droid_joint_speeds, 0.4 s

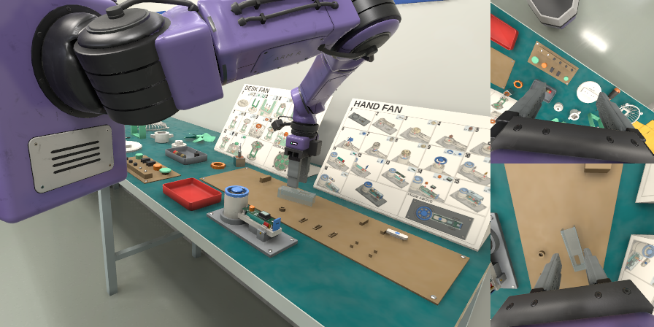R joints 118 45 39 87 94 74 -73, 555 -319 59, -1 0 -100, 98 -18 -1, 43. L joints 151 40 39 89 -13 -109 63, 510 280 329, 0 0 -100, 0 100 0, 94. Torso joints 698. Base. Camera -196 -498 342, 87 38 -31, 42 -90 6

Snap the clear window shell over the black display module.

[-0.04, -0.03, 0.01, -0.05, 0.01, -0.01, -0.13, 0.55, -0.01, 0.00, 0.00, -0.01, 0.00, 0.00, 0.00, 0.00, 0.000, 0.000, 0.000, 0.000]
